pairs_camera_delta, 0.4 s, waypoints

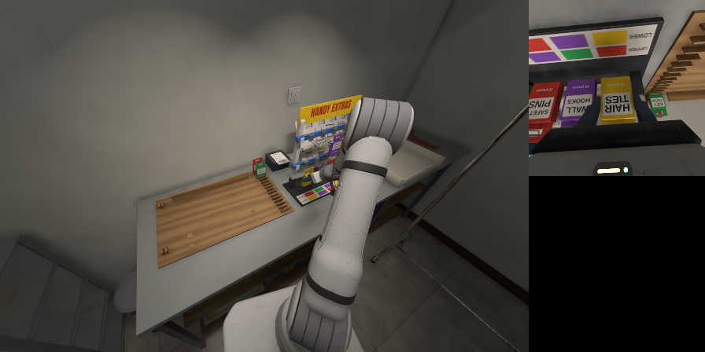R 230 9 897, -33 14 93, -88 32 -36, 57. Base. Head -14 41. Camera 715, 0 -75 -66

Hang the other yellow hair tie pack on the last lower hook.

position x=-1 y=+0 z=+5 rotation rx=+0.5 ry=-0.3 rz=+0.4 grip=-3 | base forward=+1 left=+0 turn_left=+0.0 | head pan=-0.1 tilt=+0.0
